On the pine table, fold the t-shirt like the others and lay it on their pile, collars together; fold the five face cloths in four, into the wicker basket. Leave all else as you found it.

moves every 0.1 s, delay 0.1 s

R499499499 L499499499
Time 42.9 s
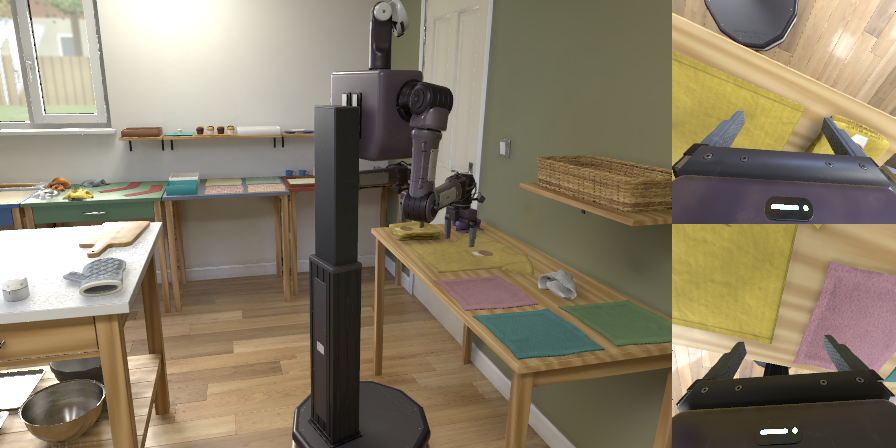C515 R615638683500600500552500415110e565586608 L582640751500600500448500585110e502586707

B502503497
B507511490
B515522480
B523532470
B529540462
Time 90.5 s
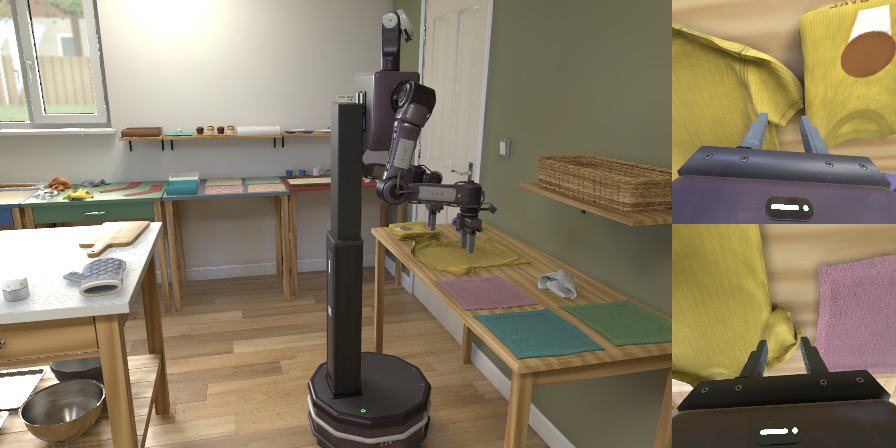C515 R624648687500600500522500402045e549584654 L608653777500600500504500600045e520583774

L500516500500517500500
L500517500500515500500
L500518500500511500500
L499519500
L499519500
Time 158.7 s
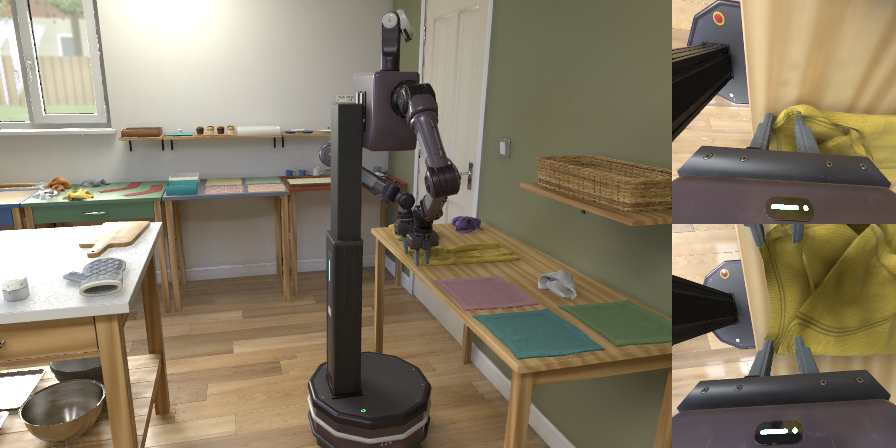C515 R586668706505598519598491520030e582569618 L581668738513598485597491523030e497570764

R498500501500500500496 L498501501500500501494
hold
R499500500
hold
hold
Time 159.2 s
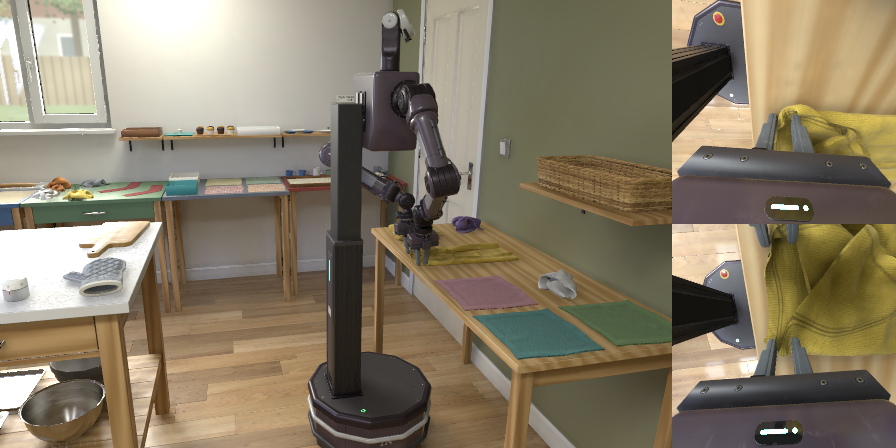C515 R586668706505598519598491520017e582569618 L581668738513598485597491523016e497570764

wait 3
R499501500500500500492 L499501500499500500492
R499501500500500500492 L499501500499500500492
R499500500500500500492 L498501500500500501492
L498501500500500501494
R499501500499500500495
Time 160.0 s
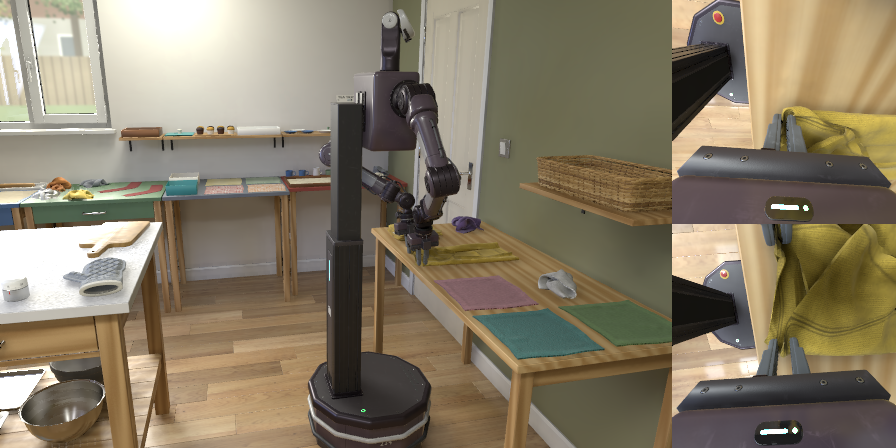C515 R587668706505598520598491520010e582569618 L581668739512598485597491523007e497570764

hold
R499501500500500500500
hold
hold
hold
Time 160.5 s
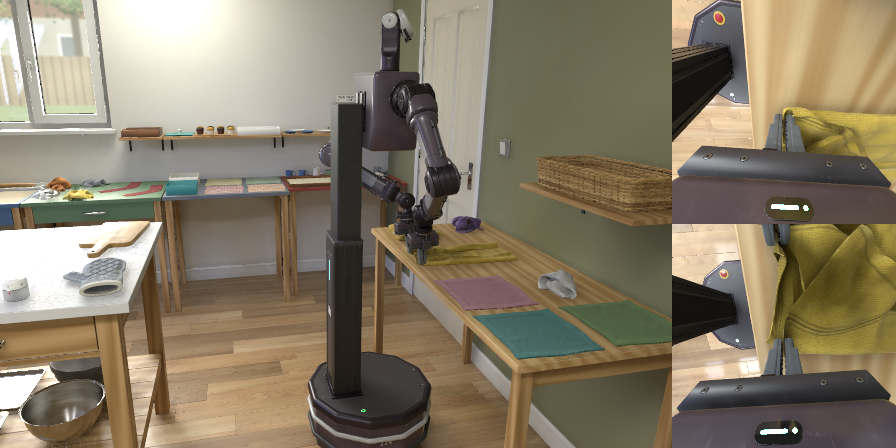C515 R587668706505598519598491520004e582569618 L581668739512598485597492523005e497570764

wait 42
R500496500 L500497500
R502490501499500501500 L501491501
R505483501 L503483501500500501500
R507477502500500502500 L505476502500500502500
R510474502 L508473502
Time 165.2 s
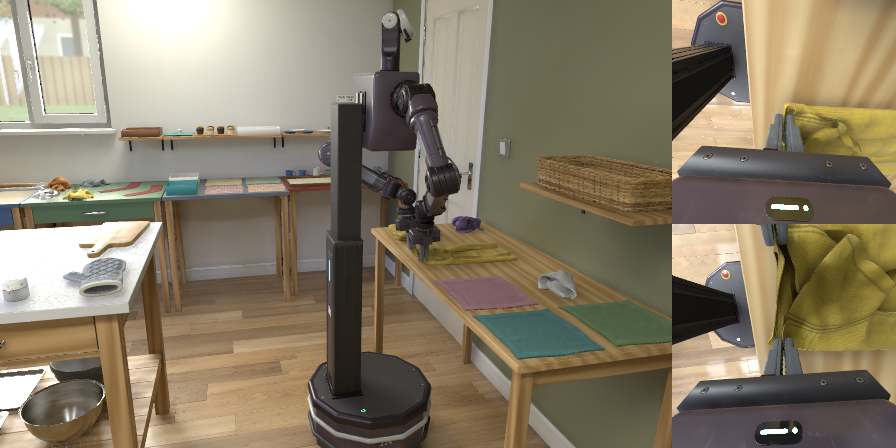C515 R588662706504598519598492520003e582568617 L582662739511598485597493523004e496570765

R512473503499499501500 L510473503499501501500
R513474503499499501500 L512474504
R515475504500500501500 L514475504500500501500
R517476504 L517476504
R519476505e508507512 L519476505
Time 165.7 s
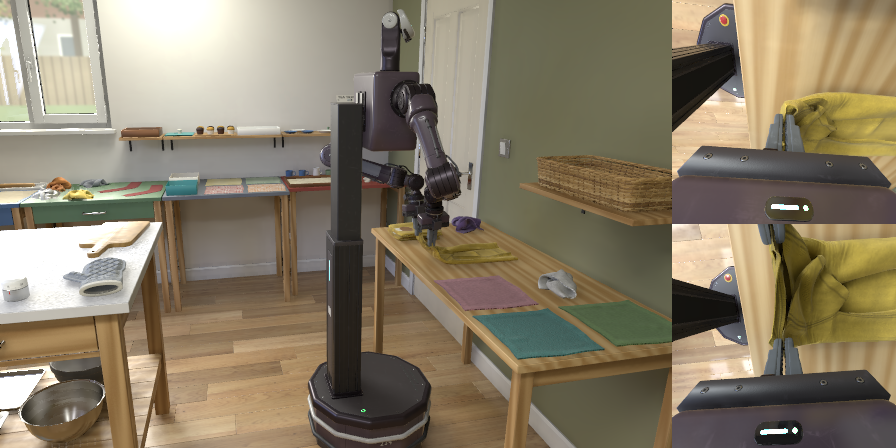C515 R596648708502598519598494521003e582568617 L589648740509598484597495522004e498572769

R521477505 L521477505
R522479505 L523479506
R522482506e518505517 L524482506
R523485506e528498514 L524485506
R525488506500500499500e534491509 L525488506500500499500
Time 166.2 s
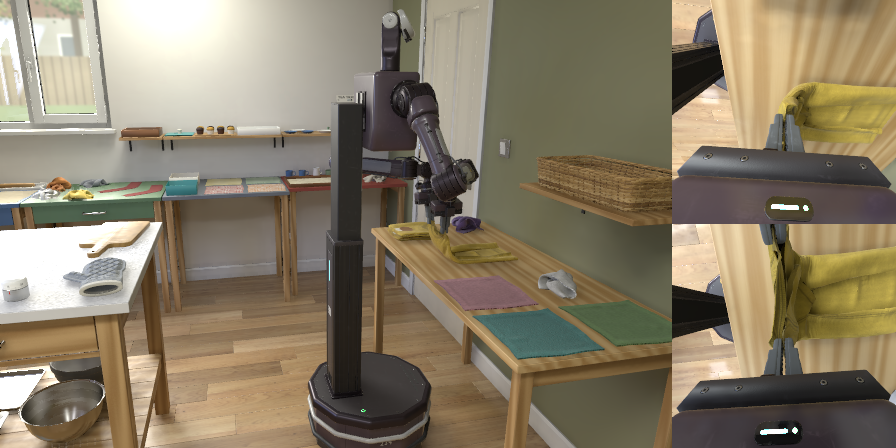C515 R608636711502598519598494521003e588572624 L601636743509598484597495522004e508578771

R526489506e534487507 L526489506500500498500
R527490506500500498500e532485506 L526490506501500498500
R527491506500500498500e530484506 L527491506501499498500
R527493506500500498500e526485506 L527493507500499498500
R525494507500500498500e522487506 L526494507500500498500
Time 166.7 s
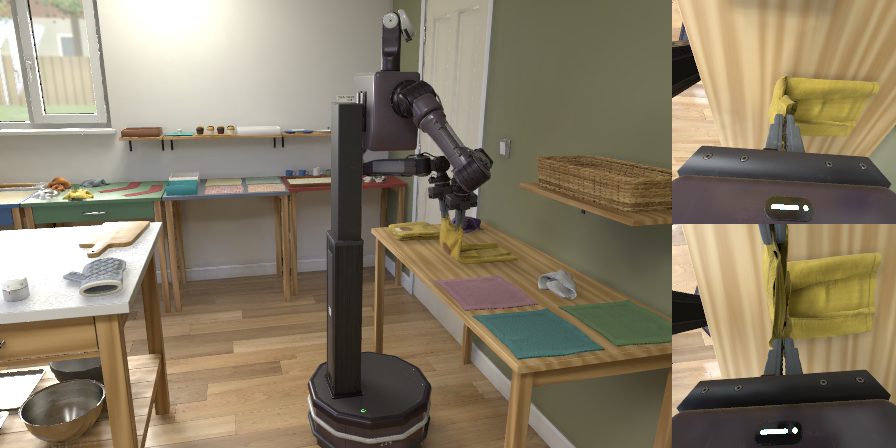C515 R624631714505598519598492520003e606565628 L617631746512598485597492523004e520583769

R519496505e516490505 L520497505500500498500
R513498503500501499500e510493503 L513498503
R506499502e505496501 L505499502
hold
hold
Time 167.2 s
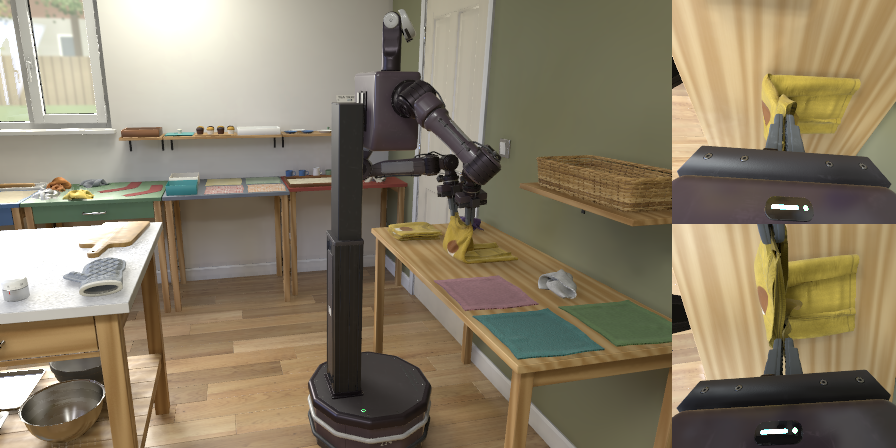C515 R632630716506598519598490519003e614560630 L625630748513598485597490523004e528584766

hold
hold
hold
hold
L499499500
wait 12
R503500501501500499500 L503500501501500499500
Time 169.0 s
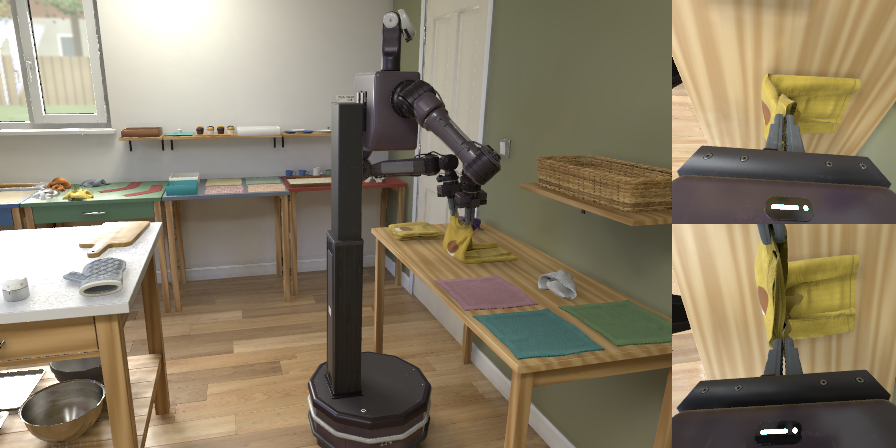C515 R632630716506598519598490520003e614560630 L625630748514598485597490523004e528584766

R509501502501500498500 L509501502501500498500
R516503503500500497500 L516503504500499498500
R521505504500500497500 L521505505500499497500
R524507504501501497500 L524507505501499496500
R525507505501501496500 L524508506501499495500
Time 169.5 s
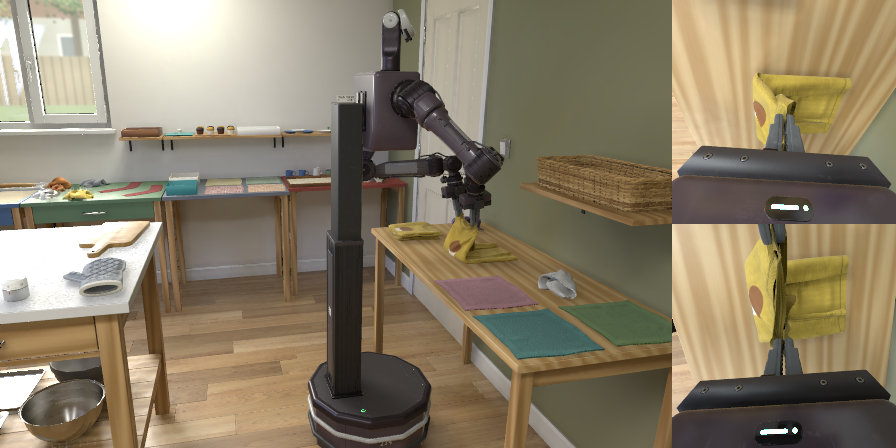C515 R639632717510598520597486520003e614560631 L632631750517598486596487524004e533585765

R525508505501501495500 L524508506501500495500
R524509505501501495500 L523509506501500496500
R522510505501501495500 L523510505501499495500
R522510505501501495500 L522511505501499495500
R522512505501501494500 L521513506501499495500
